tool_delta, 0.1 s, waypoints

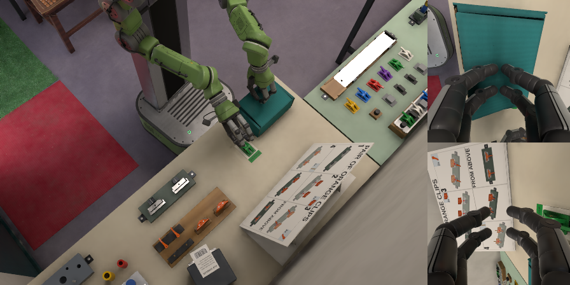R 115 1241 515, 55 39 -74, -21 92 33, 22, tips 18 -19 146, 18 19 147, -18 19 147, -18 -19 146. L 187 1262 700, 18 97 -19, 67 -26 -69, 3, tips 19 10 147, 18 -9 146, -18 -8 146, -18 10 146. Base. Camera 1364, 1 93 38, 100 -1 0

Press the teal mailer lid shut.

R507474540500502500501t500500500i500499500m500500500r500500500 L501491517502500500501i500497501m500498501r500500500 B500500500
